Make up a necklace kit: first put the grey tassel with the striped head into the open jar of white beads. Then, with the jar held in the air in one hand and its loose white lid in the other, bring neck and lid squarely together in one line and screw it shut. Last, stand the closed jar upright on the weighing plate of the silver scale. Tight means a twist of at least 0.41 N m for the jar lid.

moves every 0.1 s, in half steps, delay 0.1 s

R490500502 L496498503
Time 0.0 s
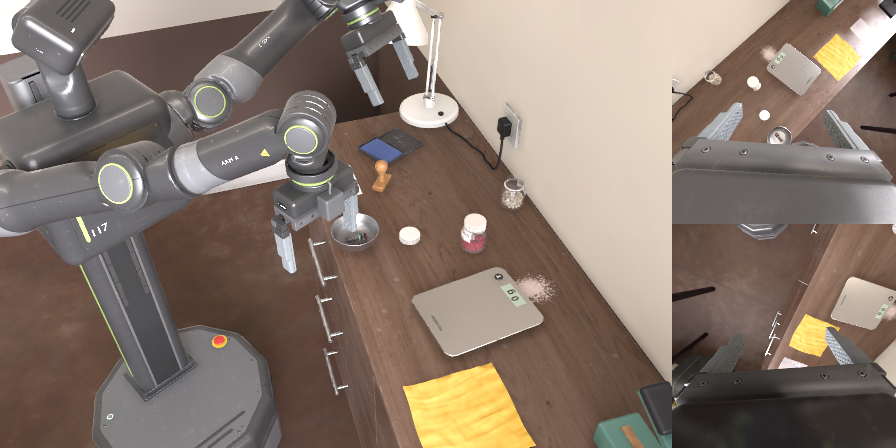C542 R485667424500600500575500566110e417638439 L520653512538586466441495420110e483639593

R490496502e501494503 L496494503e503498499
R490484502e500486500 L495482502e503486499
R490468502e500470500 L496466500e503470499
R490454502e499450506 L496454500e495450502
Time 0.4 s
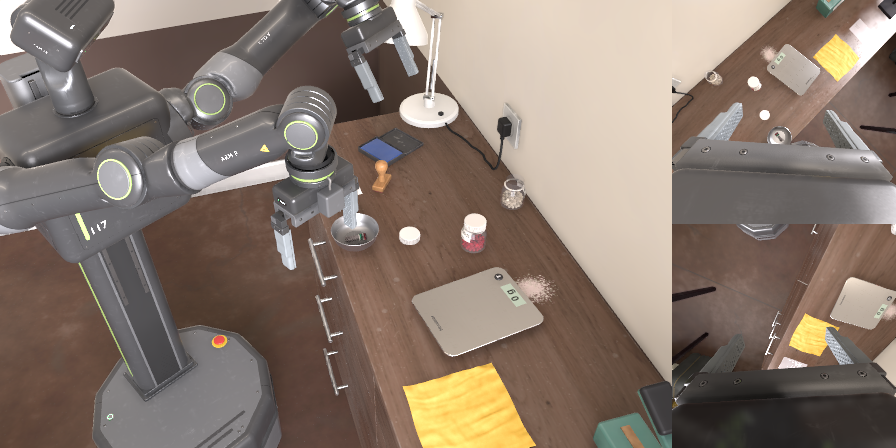C542 R485663424500600500575500566110e417634439 L520650512538586466441495420110e482635593

R490446502e495436509 L496444500e475422505
R490448502e495440509 L495444502e473420504
R490450502e498448504 L495448502e486436502
R493456501e500458500 L497454501e503458499
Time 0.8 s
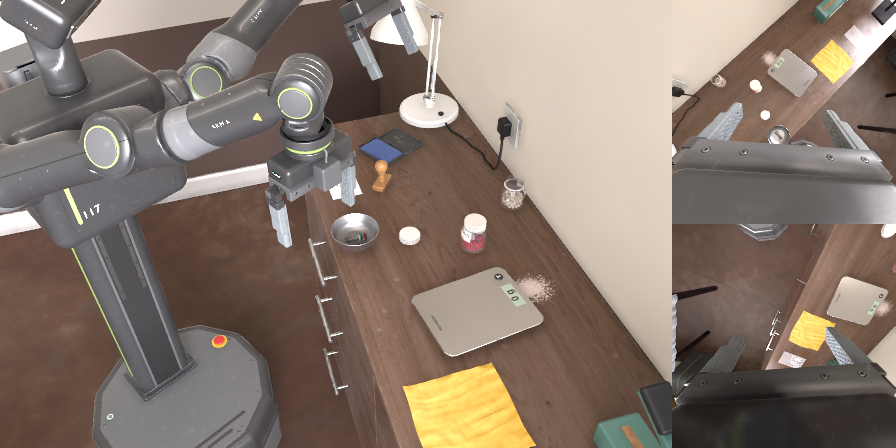C542 R484651424500600500575500566110e417621440 L520638512538586466441495420110e478619594

R493458501e500460500 L500456500e505462498
R493462501e502462501 L498458499e510468498
R492468503e505476494 L495464502e534500490
R490480502e506494492 L495478502e534516490
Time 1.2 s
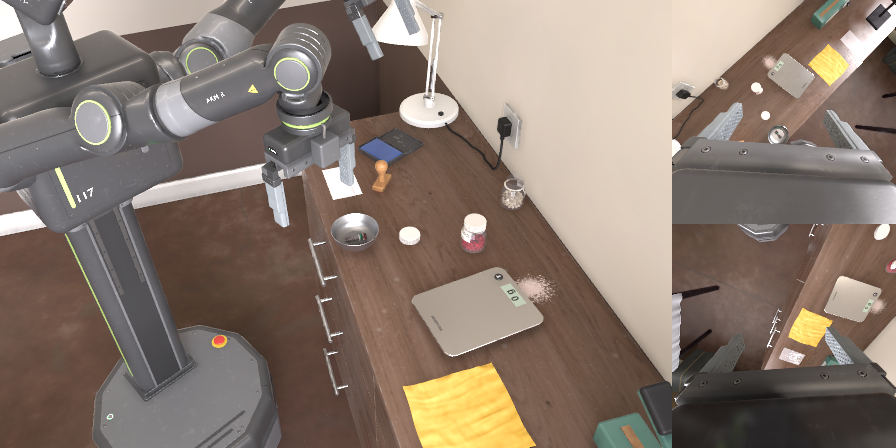C542 R485642424500600500575500566110e417613439 L520629512538586466441495420110e481613594

Re502500496 Le514510494
hold
L494498504
hold
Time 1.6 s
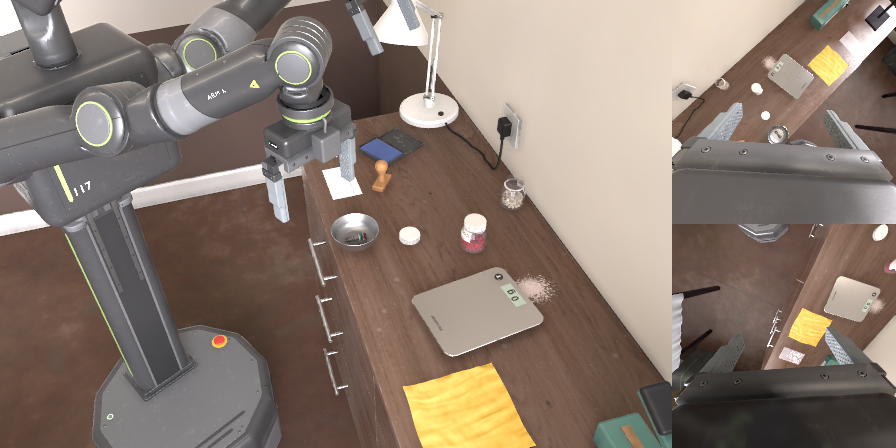C542 R485642424500600500575500566110e417613439 L520628512538586467441495420110e483614593

hold
L505518494500498500460
L516542486501496498460e530540486
L524570479501492498460e532548485
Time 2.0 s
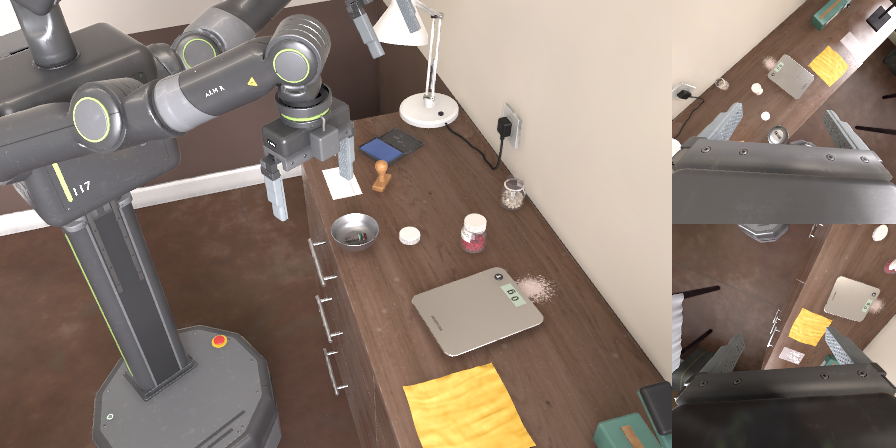C542 R485641424500600500575500567110e417612439 L522633510539586467442495419110e485618592

L531590475499488497500e536564482
Re502510496 L527598478499488497460e537578480
Re503512495 L519602480499488497460e538590479
Re501514494 L512604486500488496460
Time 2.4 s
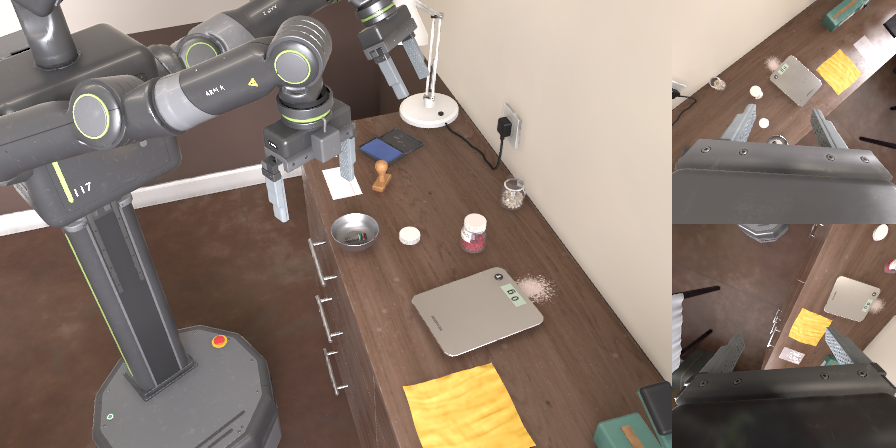C542 R485641424500600500575500566110e417611440 L529654505543586471449496414060e493632588

L505606489500488496467
L498606495501486498500
L492606498501484498500
L485606504500484496500
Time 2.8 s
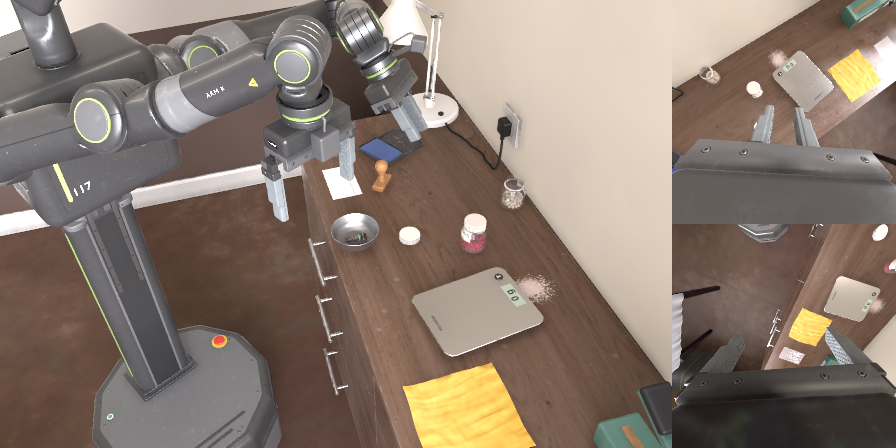C542 R485641424500600500575500566110e417612439 L529678503547585476459497409027e495654585

L478606509500484496500
L470602514502484496500
L463600520502484496500
L455596522500482496500
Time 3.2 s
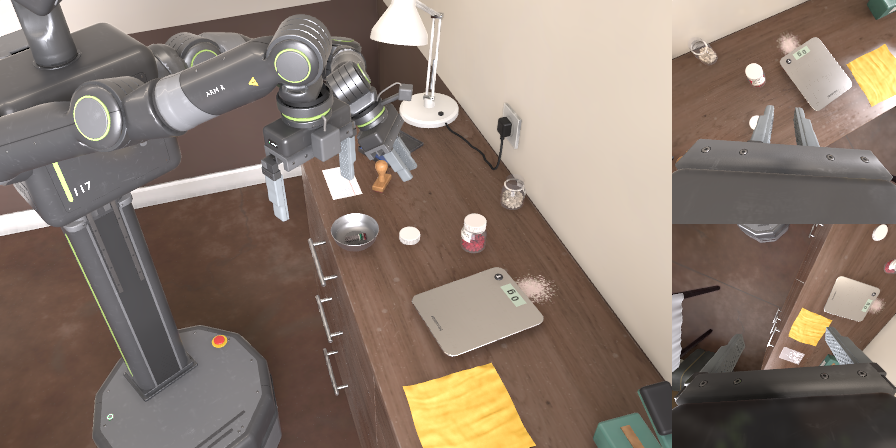C542 R485641424500600500575500566110e417612439 L524702505552583482470498405027e488680584

L449592526500480496500
L443588529502478496500
L437584531502476496500
L432578533500476496500
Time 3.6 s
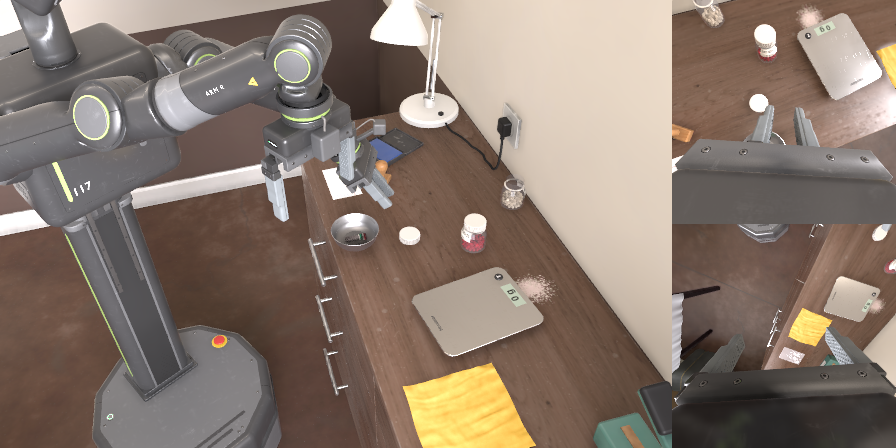C542 R485641424500600500575500566110e417612440 L512722512556582491486499401027e467707581

L426572532501474494500
L417564532501472494500
L414554528501470494500
L428538522501474494500
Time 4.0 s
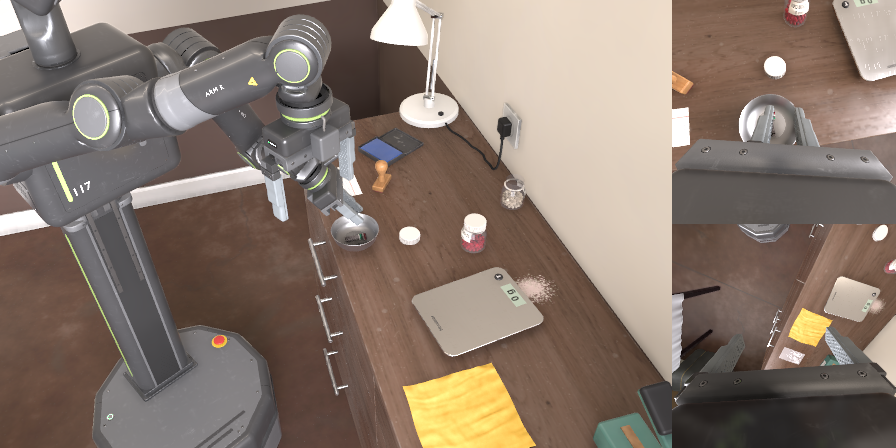C542 R485641424500600500575500566110e417612440 L495737518560580503506499400027e428727572

L448522514502482496500
L473510509501490498500
hold
hold
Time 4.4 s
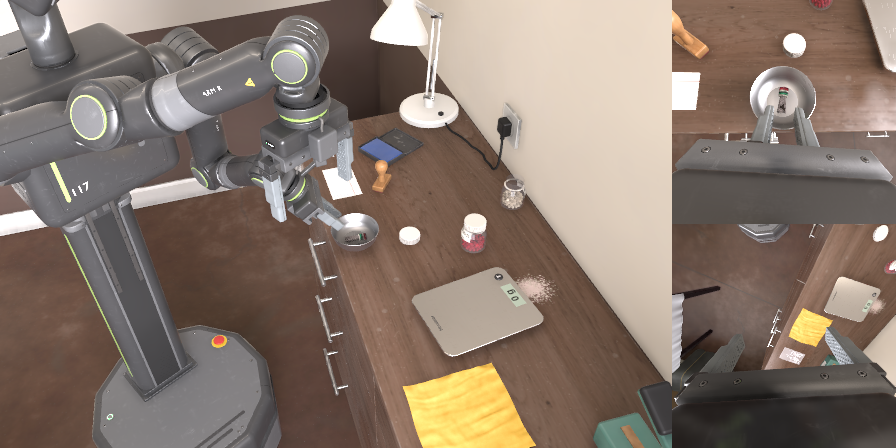C542 R484642424500600500575500566110e417612440 L488740521561579509515500401027e412729566

L498498499
Re500510496 L496500498
L502512501500502500500
L509526505500506500500
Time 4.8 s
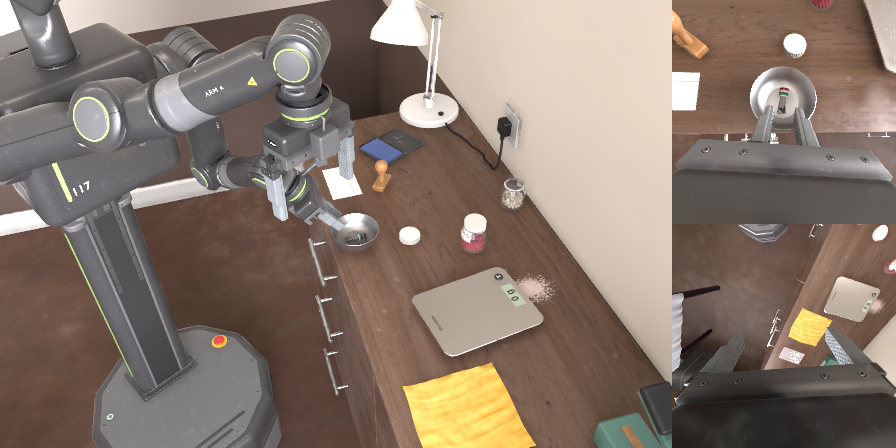C542 R484642424500600500575500566110e417612439 L489741521561579509514500401027e412729566

L515536505500508500500
L515540505500508500500
L513536505500506500500
L510528503
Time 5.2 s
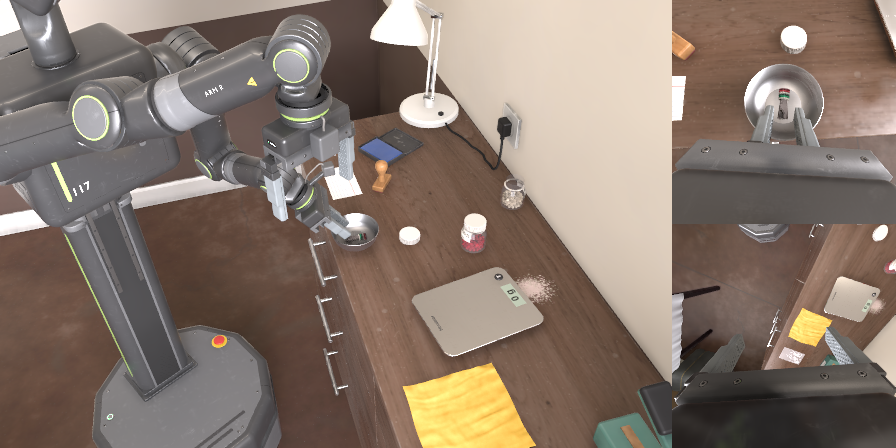C542 R485641424500600500575500567110e417612440 L492750522561579506509500400027e414727573

L508522502
L506518501
L504510500
R492500503 L500502500
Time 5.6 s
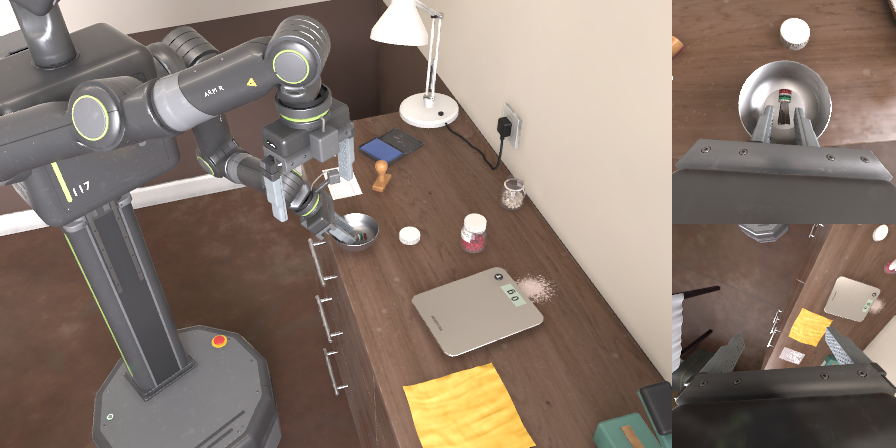C542 R485641424500600500575500566110e417612440 L494754522561579506509500400027e415726574

hold
L497498501500500500482
hold
hold
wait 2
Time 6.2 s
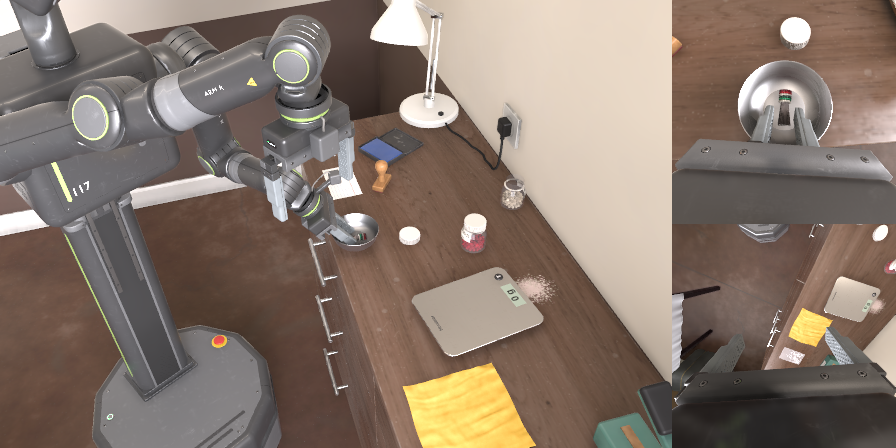C542 R485642424500600500575500566110e417612440 L495754522561579506509500400021e415726574

hold
L497498501499500497497
hold
L496498498500500500506
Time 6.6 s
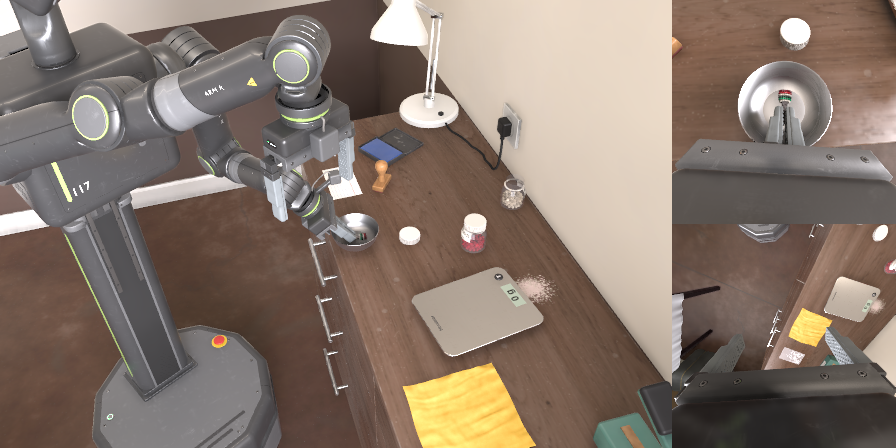C542 R485642424500600500575500566110e417612440 L495754522562578505509500400003e415726574

L496498498
hold
hold
hold
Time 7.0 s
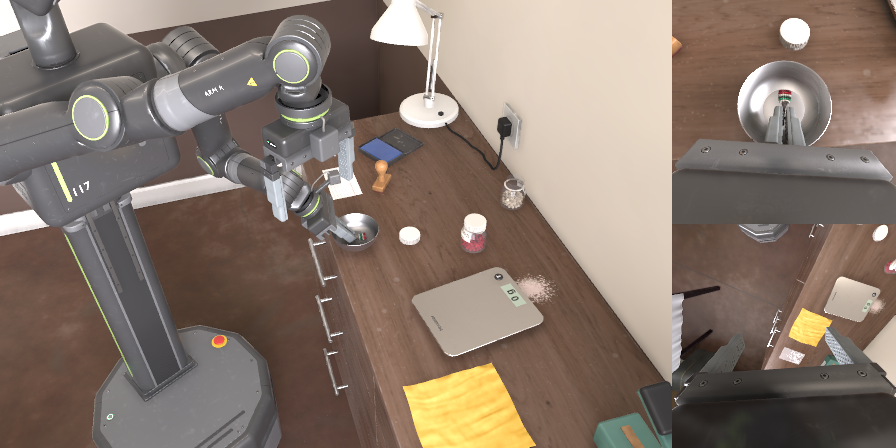C542 R485642424500600500575500566110e417612440 L494754522562579505509500400007e415726574

L497498501500500500497
hold
hold
hold
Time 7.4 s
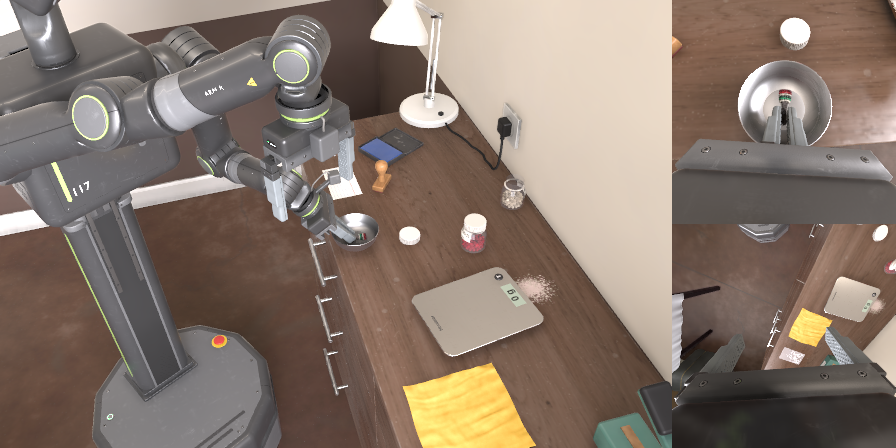C542 R485642424500600500575500566110e417612440 L494754522562579505509500400007e415726574

hold
L497498501500500500506
L496496500
hold
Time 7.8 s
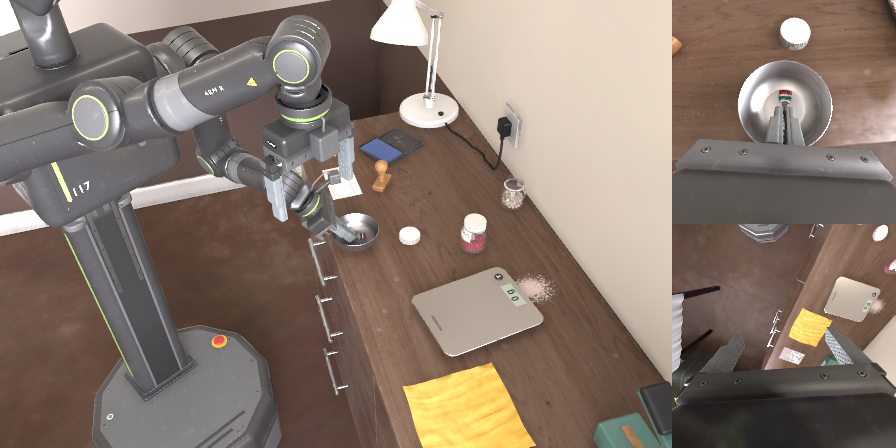C542 R485642424500600500575500566110e417612440 L494754522561579505509500400002e415726574

hold
hold
L498498499500500500497
hold
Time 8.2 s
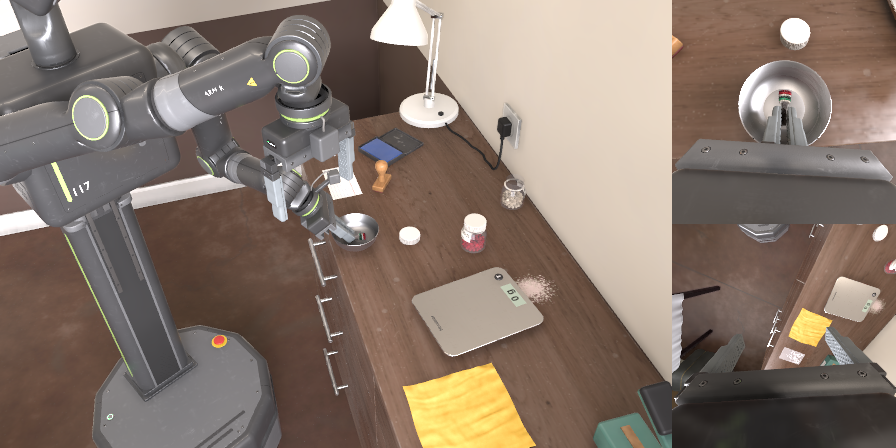C542 R485642424500600500575500566110e417612440 L494753522561579505509500400007e415726574

hold
L497500501500500500509
hold
L497494501
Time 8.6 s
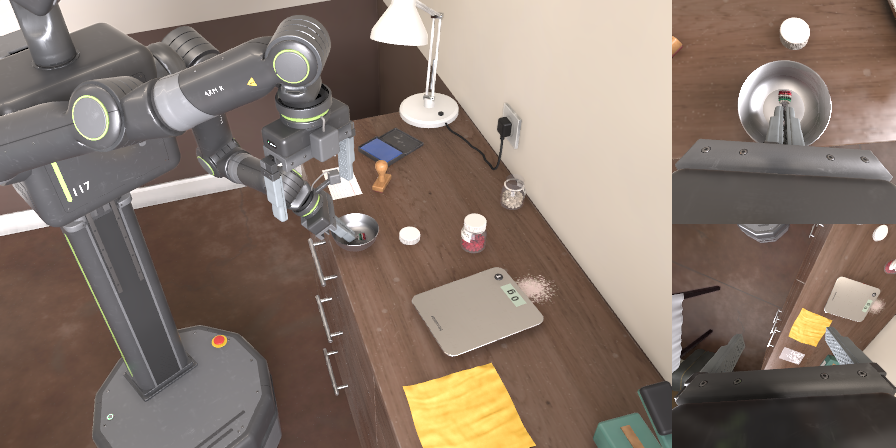C542 R485642424500600500575500566110e417612440 L494754522561579505509500400002e415726574

L497476501
L502456501498498499500
L520438505487482495500
L538430510472462493500
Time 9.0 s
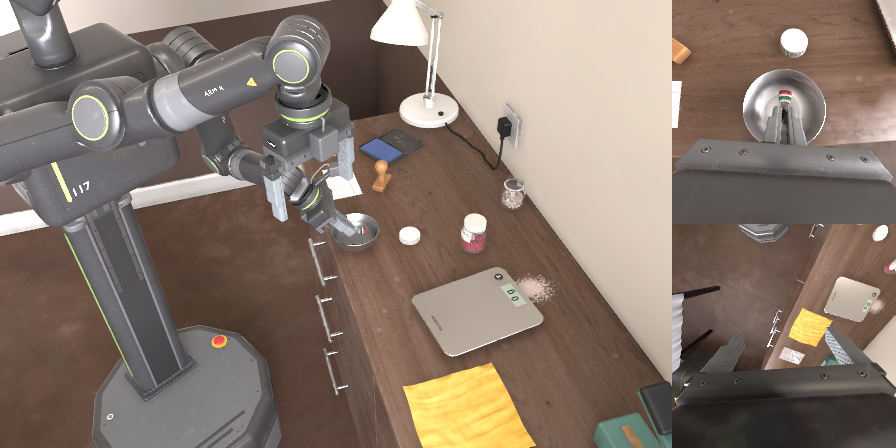C542 R484641424500600500575500566110e417612440 L496745522562578505514495401006e422725577

L557432515460444491500
L566442520454434490500
L563454518448430487500
L555462515446430486500
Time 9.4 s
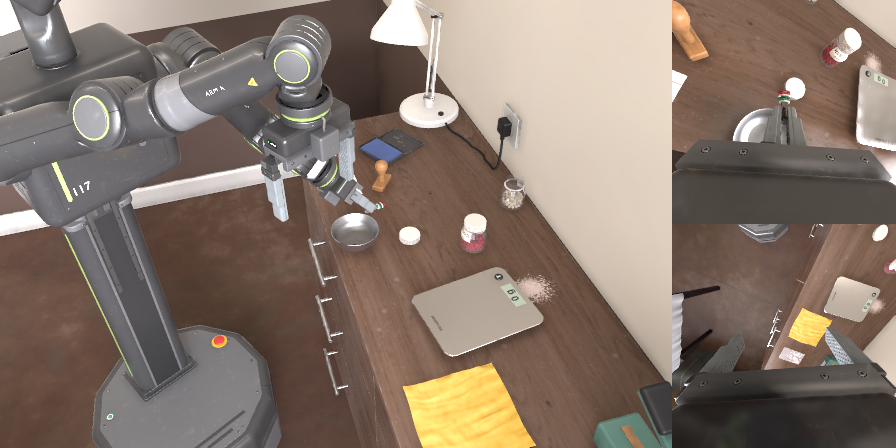C542 R485642424500600500575500567110e417612440 L511732527565575509559458431006e448715585

L556468517447430485500
L563472518446432484500
L571478520446434484500
L577480521444434483500
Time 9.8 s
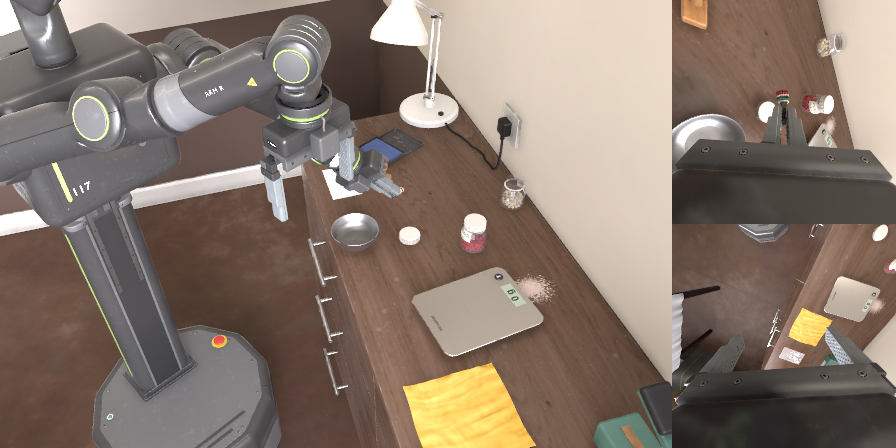C542 R485641424500600500575500566110e417612439 L524727530568572513573435480006e464703591

L584482524443434480500
L590486525443434480500
L595490525445436481500
L596492526445440481500
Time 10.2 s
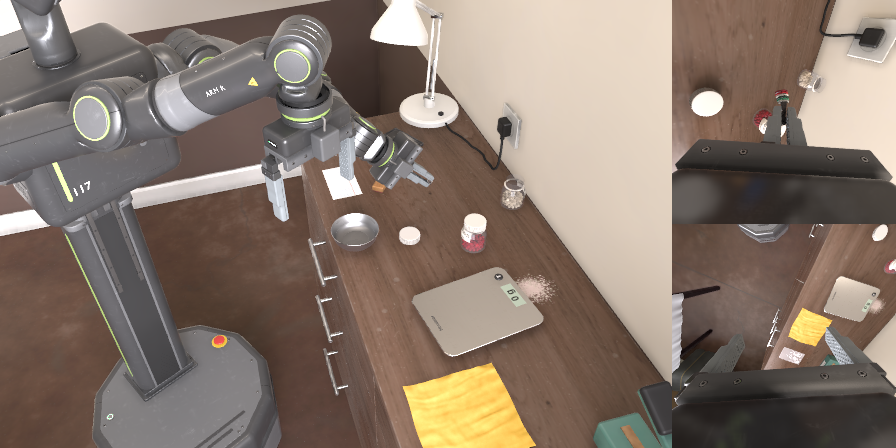C542 R485641424500600500575500566110e417612439 L545725535570569517557431544006e474692592

L598494527444442478500
L596498528444442478500
L590500525442442477500
L587500524441442475500
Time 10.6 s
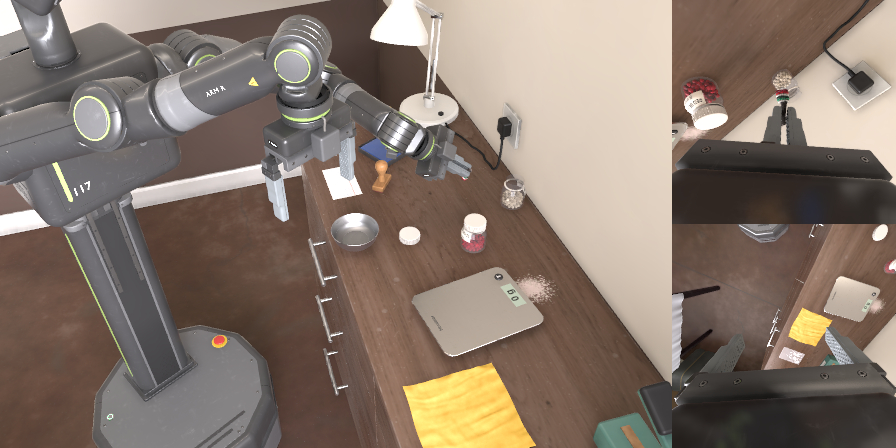C542 R485641424500600500575500566110e417612439 L566725541573566520518454587006e480689587

L582500524441442475500
L579500522443446476500
L562500515456458480500
L539500511469470486500
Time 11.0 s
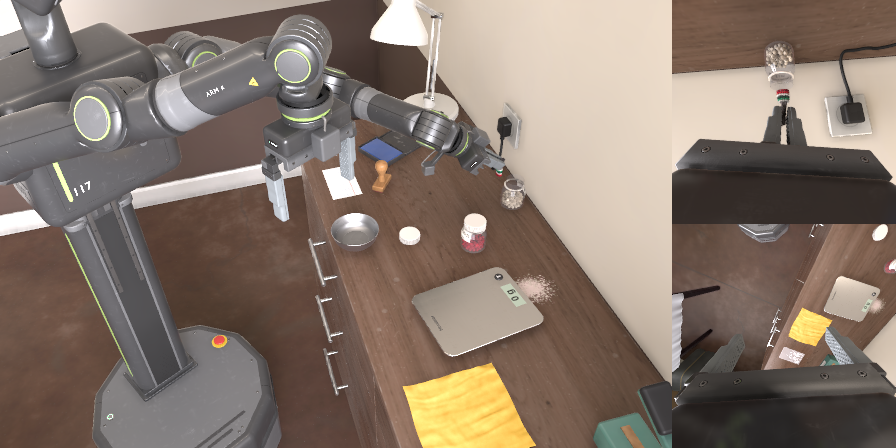C542 R485641424500600500575500566110e417612439 L584725546575562524476492597006e485690579

L518500505484486492500
L502498501495496497500
hold
hold
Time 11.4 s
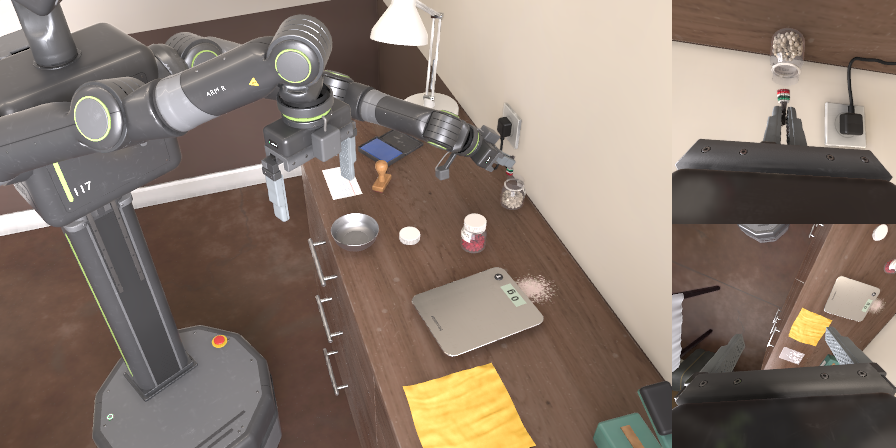C542 R485641424500600500575500566110e417612439 L587725547575562524469500595006e486690578

hold
hold
L509512505
L519526507
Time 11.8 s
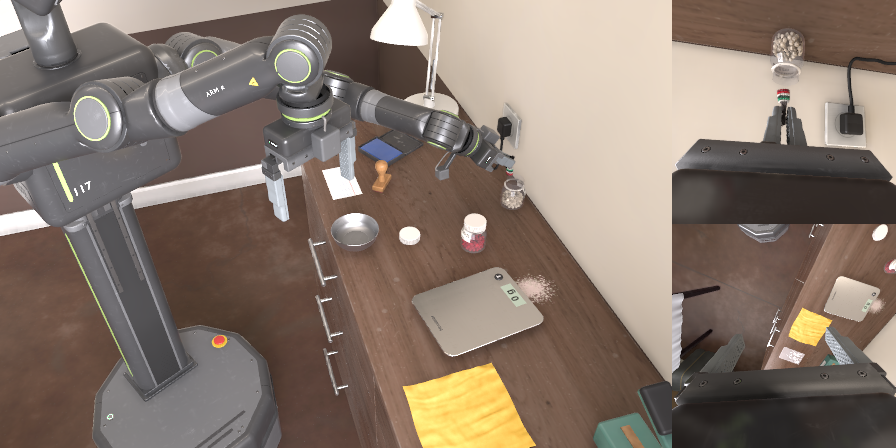C542 R485641424500600500575500566110e417612439 L588726547575562524469500595006e486691577

L517534506
L510534503
L500534500
L496528500501500498540
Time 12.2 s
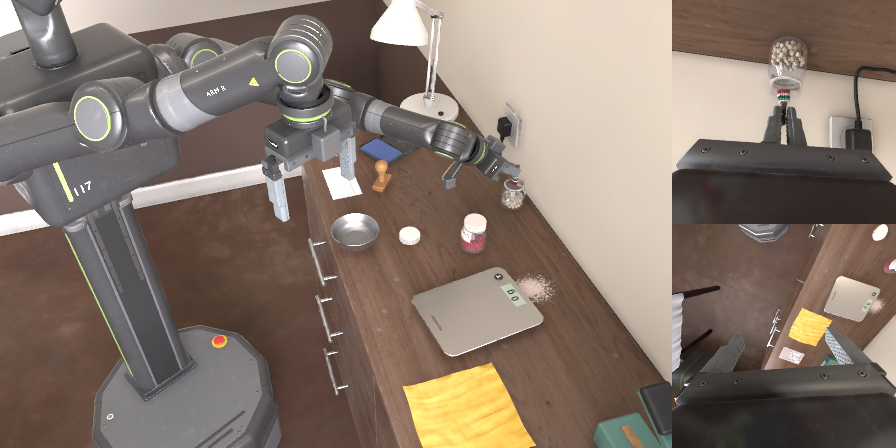C542 R485641424500600500575500566110e417612439 L591735548575562524469500595006e486695572

L496514500501500498540
L496502503500500500540
L497496501500500500540
L497496501500500500540
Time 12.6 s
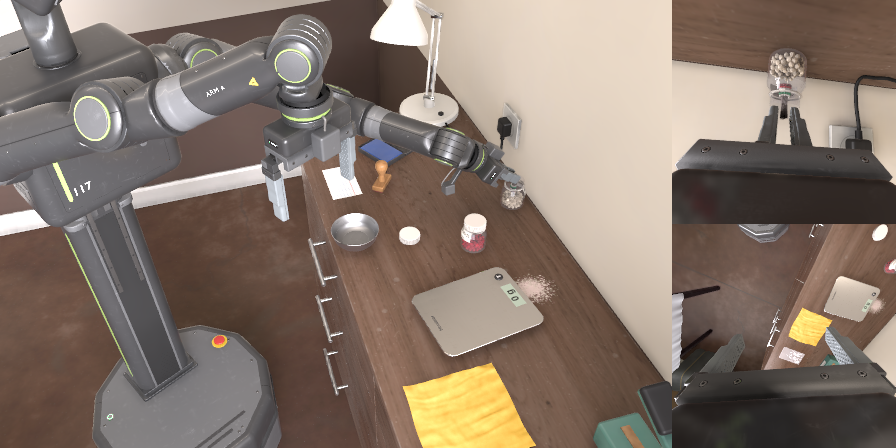C542 R485641424500600500575500566110e417612439 L591737548575561524469500595029e485696571

L496496500500500500530
hold
hold
hold
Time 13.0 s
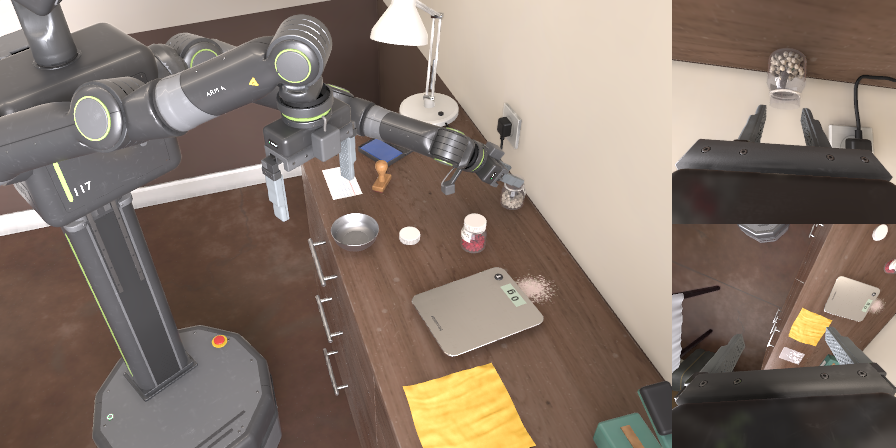C542 R485641424500600500575500566110e417612439 L591737548575561524469500595059e485696571

L497498501
hold
hold
hold
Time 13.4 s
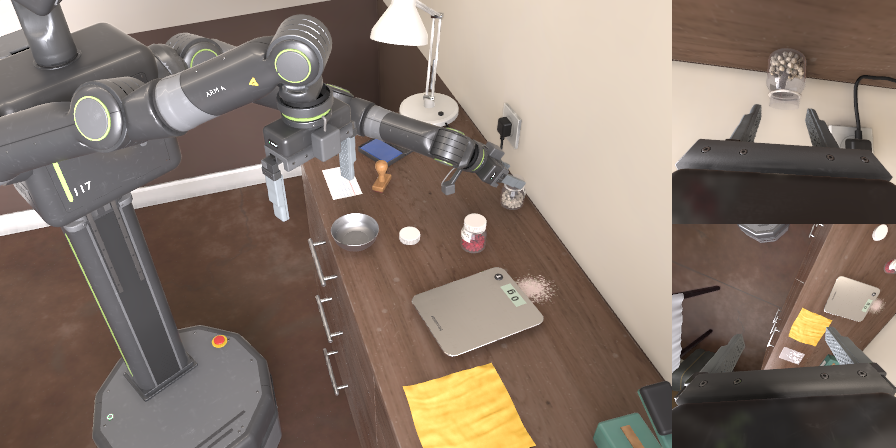C542 R485641424500600500575500566110e417612439 L591737548575561524469500595059e485696571

hold
hold
L496494500
hold
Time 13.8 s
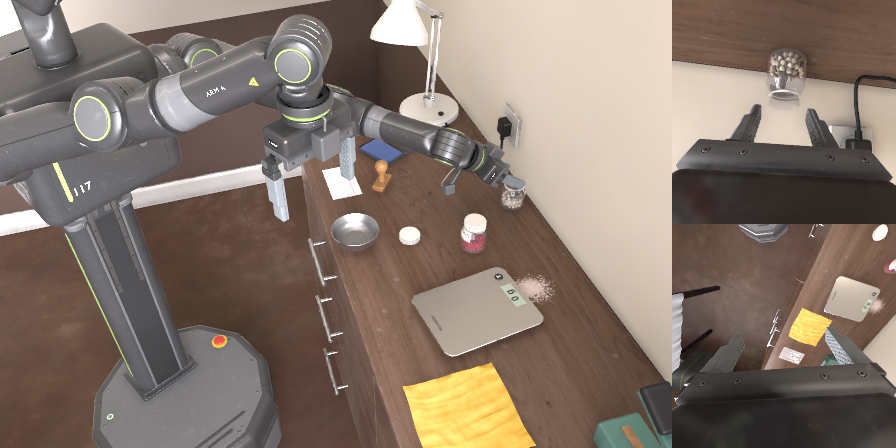C542 R485641424500600500575500566110e417612439 L591737548575561524469500595059e485696571

hold
hold
hold
hold
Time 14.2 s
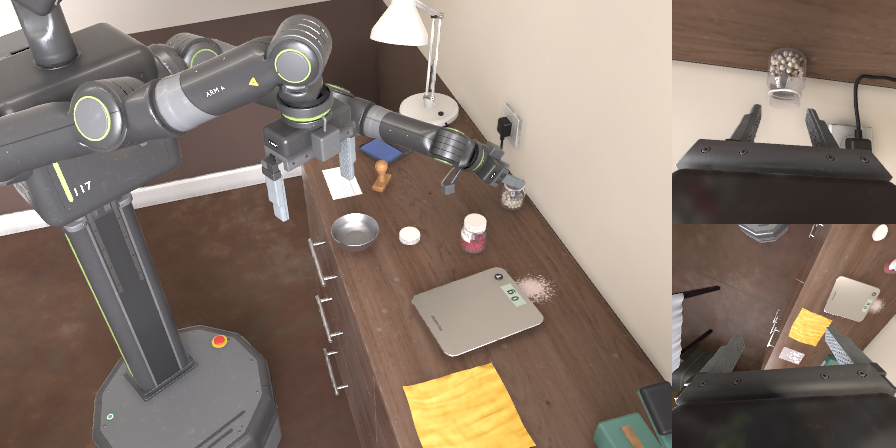C542 R485641424500600500575500566110e417612439 L591737548575561524469500595059e485696571

hold
hold
L497498501
L504506504
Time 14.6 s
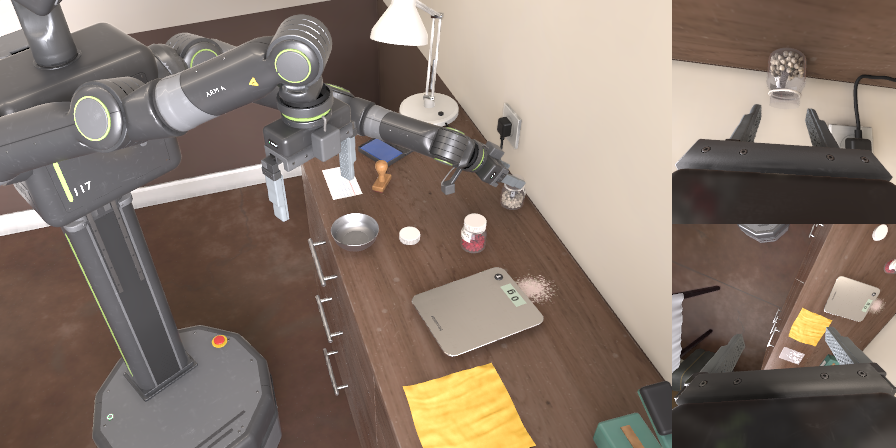C542 R485641424500600500575500566110e417612439 L591737548575561524469500595059e485696571

L511514505
L513516505
L511516505
L505508503
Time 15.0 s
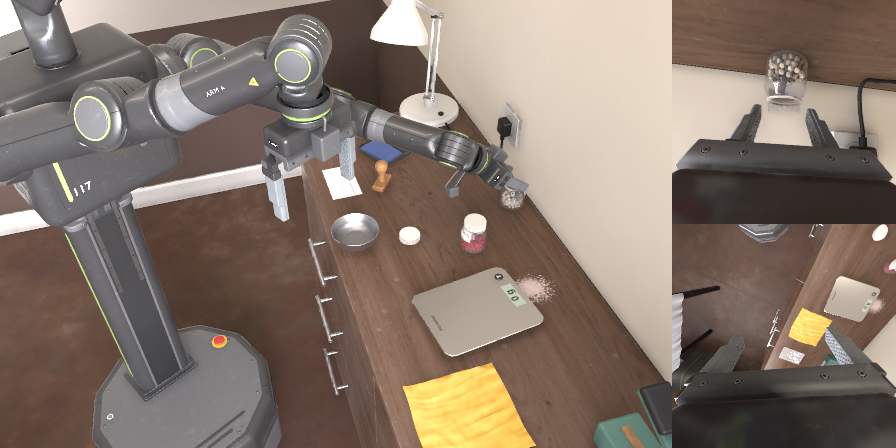C542 R485641424500600500575500566110e417612439 L594741549575561524469500595059e486697568

hold
hold
L495496502500500500477
hold
